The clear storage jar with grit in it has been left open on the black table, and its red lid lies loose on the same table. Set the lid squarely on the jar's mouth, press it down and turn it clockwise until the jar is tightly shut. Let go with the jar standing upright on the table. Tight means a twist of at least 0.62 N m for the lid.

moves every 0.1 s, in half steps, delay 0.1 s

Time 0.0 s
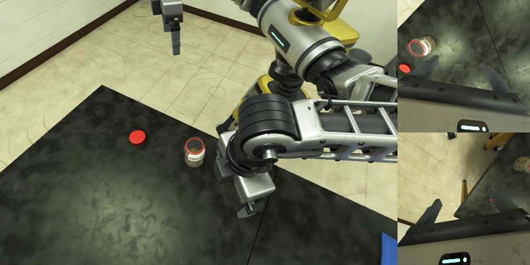C558 R480590386500600500529500404110e491563451 L517603280500600500529500404110e590548280

hold
L498506490499498506500
L497514476496494516500
L495526453495488536500
L491538430492482554495
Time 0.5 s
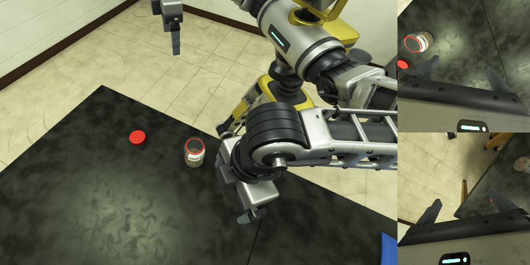C558 R480590386500600500529500404110e491564451 L517605277491600498532501405110e592550279

L487540430495480558500
L482532448497484550500
L480526460498486542500
L479524467499484540497e517664498
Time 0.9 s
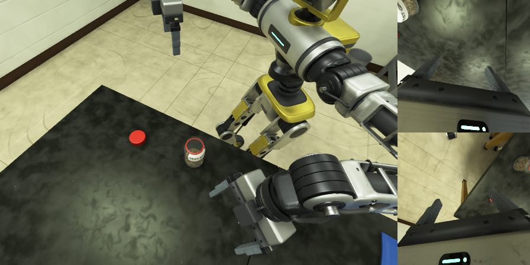C558 R480590386500600500529500404110e491564451 L514613263454588491542512410105e609575271

L467532467506476548500e508666515
L451538472518466557496e507648531
L438532502526464545500e490582520
L431520538530468525500e470514498
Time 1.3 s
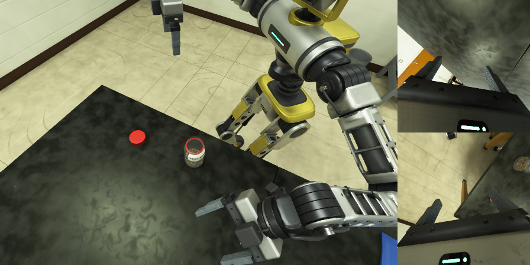C558 R480590385500600500529500404110e491563451 L505620257427567485550537422098e611609274

L431512559529472508497e445496489
L444508561528476499500e421528500
L451504560524480492500e404546511
L451504569523480485500e391540518
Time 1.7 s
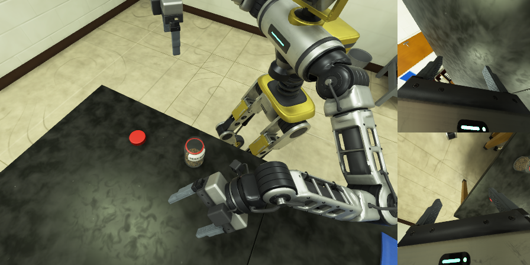C558 R480590386500600500529500404110e491563451 L492622269427567484562554443095e600614274

L443502583525478482500
L440502595527476478496
L439504599526476475500
L441504600523476474497
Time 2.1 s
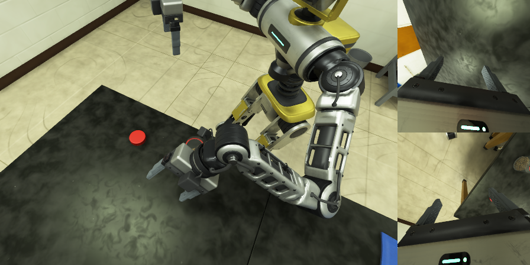C558 R480590386500600500529500404110e491563451 L479623288440579487578553466091e573620279

L441506600522474471500
L441508600522472471500e391466567
L443514601520470470500e406444559
L446518596518468469495e415444568
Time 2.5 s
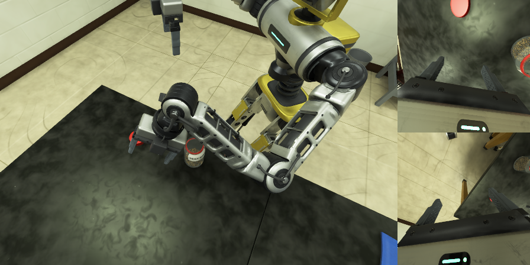C558 R480590386500600500529500404110e491563451 L468624307459591491591540488088e546616293

L447524590518468469500e422454586
L450530580516468470500
L458534564511470474500
L466538552509474478497
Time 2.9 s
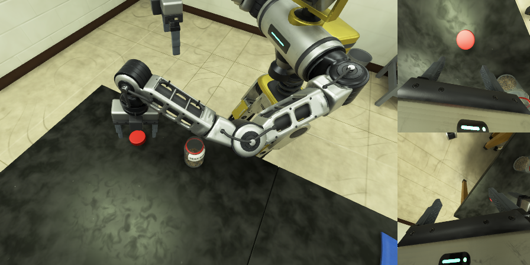C558 R480590386500600500529500404110e491563451 L455630328486599496597514518083e528605311

L473536538507480481500
L482528522505484487500
L490518511504490493500
hold
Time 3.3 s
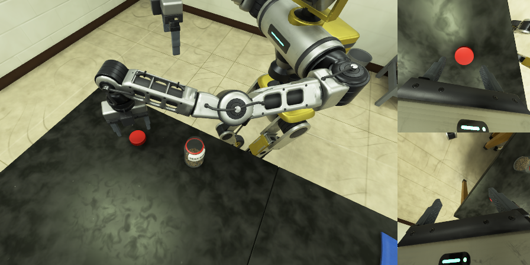C558 R480590386500600500529500404110e491563451 L450637335500600500594500533080e521596328

L498502499500500500500
hold
hold
R501502498 L500502500500500500495
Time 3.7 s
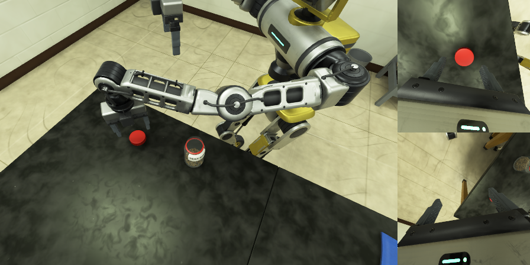C558 R480590386500600500529500404110e491563451 L450637335500600500594500533080e520594330

R504508493496506500500 L500512500
R510516485491514500500e501498512 L501524503500500500496
R517528473482524500500e504492522 L501536503
R523540460476532499500e502500526 L502544501
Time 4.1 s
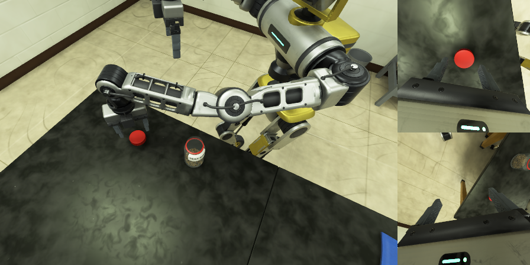C558 R481593383500600495522495403110e491564452 L450641336500600500594500533071e521596330

R526546455472538497500 L500542500
R527548453471540494500 L500534500500500500497
R524548454469540491500 L500522500
R524546454470540489500 L500512500499500502493
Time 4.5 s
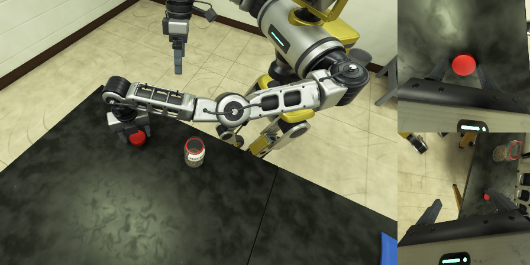C558 R487603373499597475494475403110e490566457 L450649335500600500594500533068e521600330

R521542455471540487500 L500506500
R521540455469538486500 L500502500500500500460
R520540456468536483500 L500500500501500498460
R518538457469536482500 L500498500500500500490
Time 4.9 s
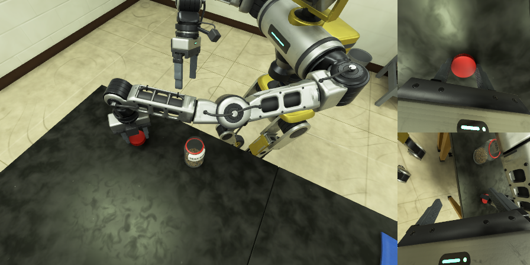C558 R492612363497589454463456418110e488574459 L450650335500600500594500533053e522602330

R516536456470534480500 L500498500500500500490
R516534456469534477500 L501498498500500500490
R514534460468532474500 L500484500
R513532462468530474500 L505464498
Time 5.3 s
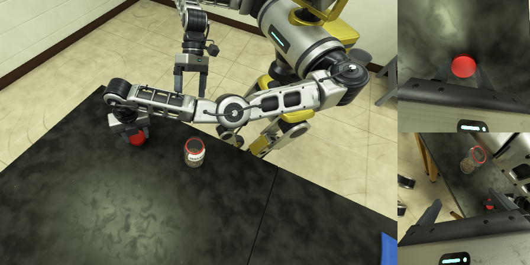C558 R495620354497577436437449442110e487583460 L450649335500600500594500533053e521601330

R511530461469530473500 L520434492
R511528461468528470500 L537414485
R509526462468526470500 L558412476e523504431
R508526463469524468500 L574418471e535484403
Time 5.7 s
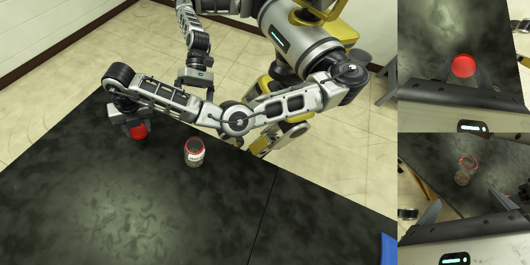C558 R498627345496560420416454470110e488596460 L455634333499600500594501533053e523601323

R506524463467522467500 L591432464501500498500e549468384
R505522464467520467500 L602448460e563462382
R503522468468518466500 L607464459e572460391
R501520467469516464500 L609476460e584456399
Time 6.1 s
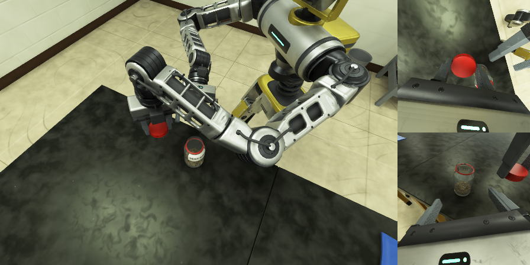C558 R500632338495541409404473493110e492614459 L475621326498600499594502533053e533596300

R500518470472512467500 L601490462e584462417
R499514475474510471500 L587500466e580466433
R499510484482506479500 L561506478e561470457
R500506491490504488500e511516497 L538508488e540478476
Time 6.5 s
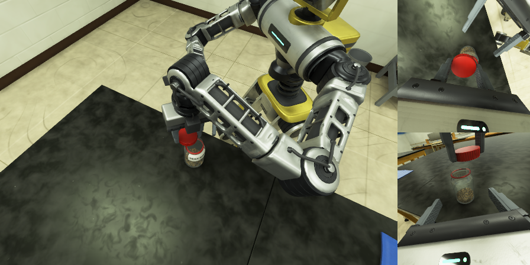C558 R500636331495524403400497505110e500630457 L495619318499600499594501533053e551588282

R497502496496502495500e507514499 L516504495e519488490
Re505510498
L501500498
hold
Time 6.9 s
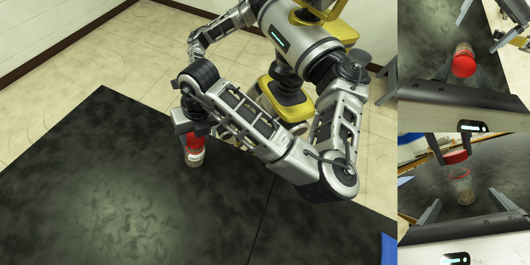C558 R499636331495521402400500506110e503634456 L499620317500600500594500533053e556585279

R501500498 L500502500
R499504484 L500510500
R499508468500500500494 L500516500e506498497
R497510449 L500520500e506496497
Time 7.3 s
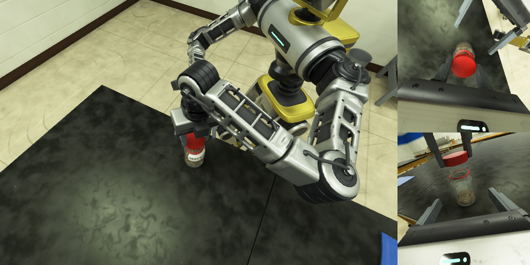C558 R499637328495521402400500506109e503634455 L499621317500600500594500533053e557585278

R496512437500500500485 L500518500
R497512440 L500516500
R497510453500500500491 L501516498
R498506470 L500514500
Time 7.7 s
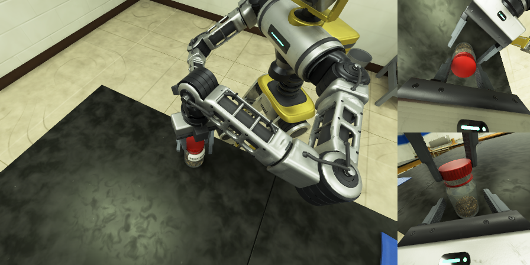C558 R499639316495521402400500505080e503634443 L499625317500600500594500533053e557586278

R498504481 L500512500
hold
R499502497
hold
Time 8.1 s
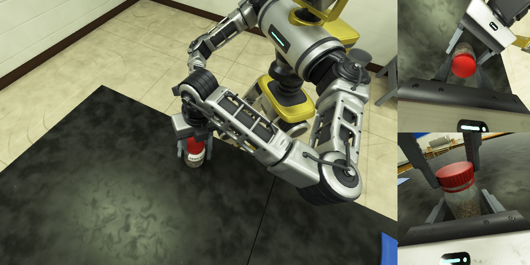C558 R499640313495521402400500505080e503634438 L499625317499600500594501533053e558586278

R498500499500500500460
R498500499500500500460 L500512500
R500500500500500500460 L498514499
R500500500500500500490
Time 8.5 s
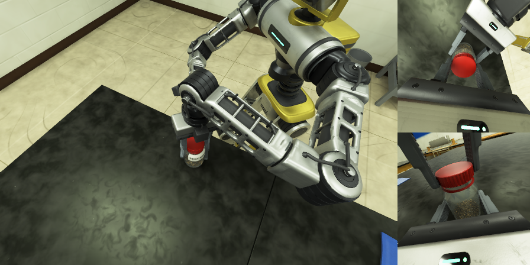C558 R499640312495521402400500506063e503634438 L499625317500600500594501533053e558586278

R500500500500500500490
R500500500500500500490
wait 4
L500514500501522498500
L500514500501550498500
L500514500500578500500
L498514499500598500500
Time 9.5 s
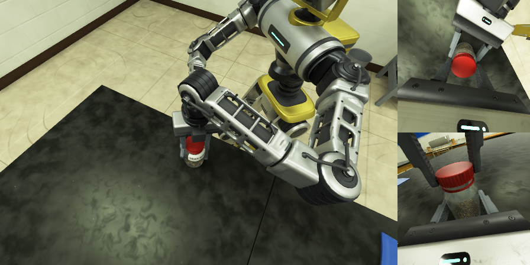C558 R499640312495521402400500506063e504634438 L499625317500600500600500509053e557586278

L498514499501608498500
L498512499501610498500e502504501
L498512499500610500500e504502497
L498512499500610500500e503502499
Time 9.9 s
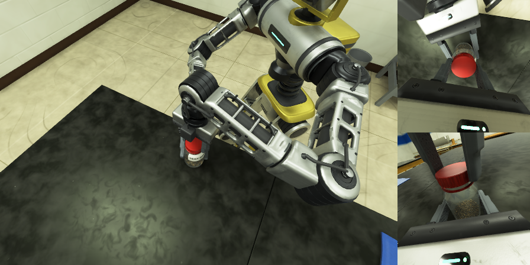C558 R499640312494521402400500506063e504634438 L499625317500600500576500435053e557587278

L498512499500610500500e500504500
L498512499498612499500e497506501
L498512499498612499500e500506500
L498512499500610500500e500504500
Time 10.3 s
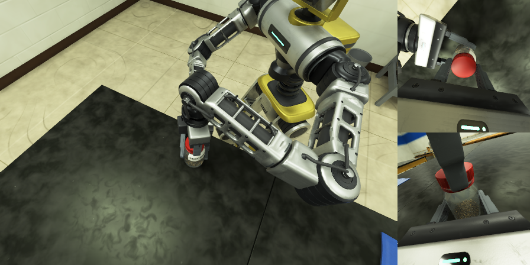C558 R499640313494520402400500506063e504634438 L499626317500600500505500400053e558587278

L498512499500610500500
L498510499499610502500
L497510501499610502500
L497510501499612502500
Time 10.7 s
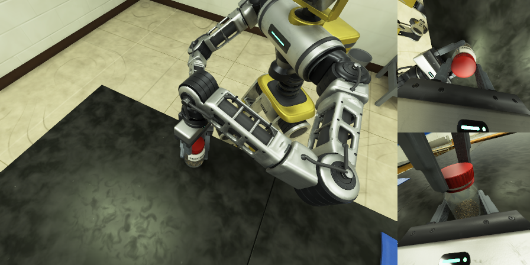C558 R499640313494520402400500506063e504634438 L499626317500600501431500428053e558588278

L497510501499612502500
L497510501499610502500e501500498
L497510501499610502500e503498499
L499510502499612502500e504500497
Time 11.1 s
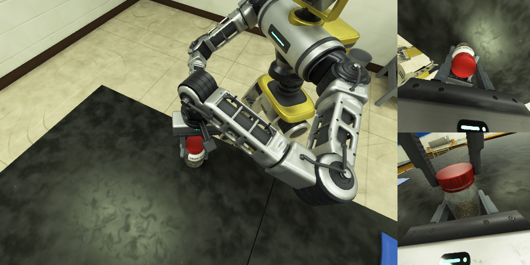C558 R499640313494520402400500506063e504634438 L499626317500600500400500502053e557588278

L499510502499612502500
L499508502502608501500
L498508499502600501500
L499508502502586501500
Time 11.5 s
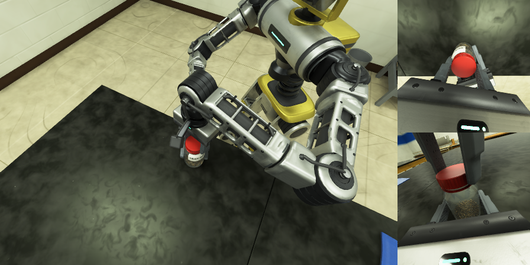C558 R499640313494521402400500506063e504634438 L499626317501600500432500573053e557588278

L499508502501564503500
L499508502500544500500
L500508500500526500500
hold
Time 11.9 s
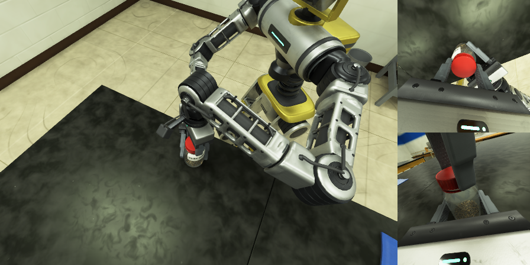C558 R498640312493521402400500507063e505636438 L499626317500600500463500593053e557589278

hold
hold
L500508500501514498500
L500508500500522500500
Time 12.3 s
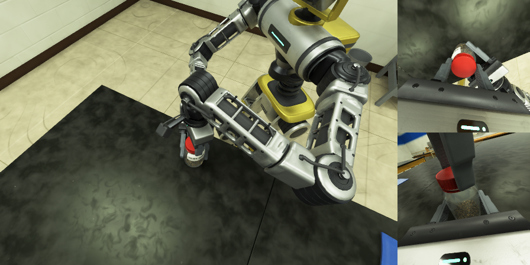C558 R498640312493521402400500507063e505636438 L499626317500600500465500594053e557589278

L502508501500528500500
L502508501501526498500
L502508501501520498500
hold
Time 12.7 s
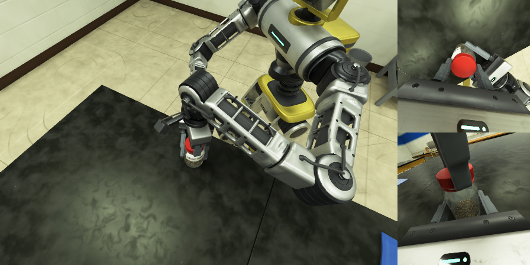C558 R498640313492521402400500508061e505636438 L498626317499600499478500597053e557589278

hold
R502500496500494500538 L500506500501504498532
L500502500500500500500
hold
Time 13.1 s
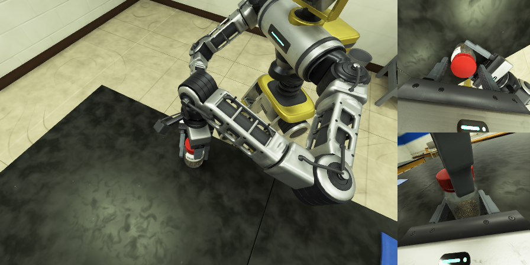C558 R498640312493520402400500507082e505636438 L498627317500600500478500598084e557589278

R503500504 L500494500
R503498515 L500484500
R502494530e496500512 L502470501e500480500
R503484556e490496554 L512448504e505458498
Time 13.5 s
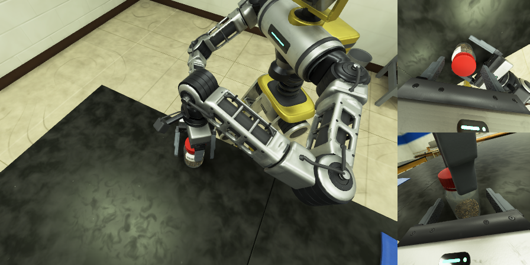C558 R499639314494521402400500506099e504634439 L499624316499600500479500598085e557588278

R505474577e490492576 L522432505e513442498
R506464584e493488580 L536426509e521438495
R507460578e494484573 L544434511e528444494
R505466555e493482553 L539456511e524462497
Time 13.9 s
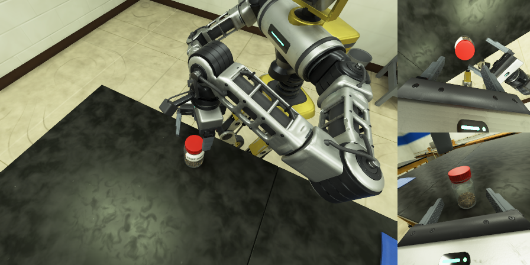C558 R499633330494521402400500506099e502633453 L504610318499600499479500598085e560577278

R501474532 L528476508e517476498
R500486513 L512490502e510486498
hold
R500500500 L500500500
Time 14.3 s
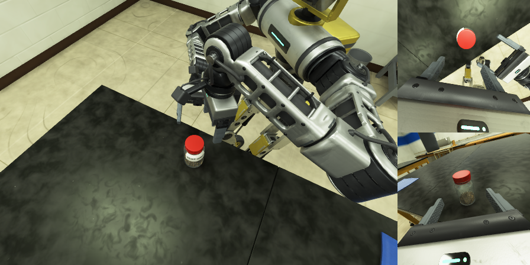C558 R500628337494521402400500506099e501630461 L509605319499600499479500598085e564571277

hold
R500500500
hold
hold
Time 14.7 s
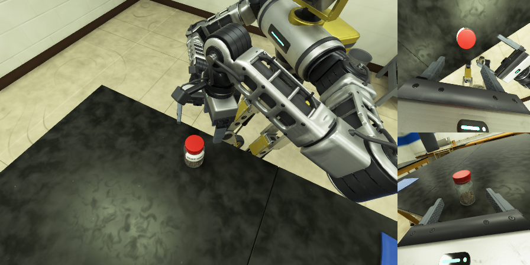C558 R500628337495521402400500506099e501630462 L509605319499600499479500598085e564571277

hold
hold
hold
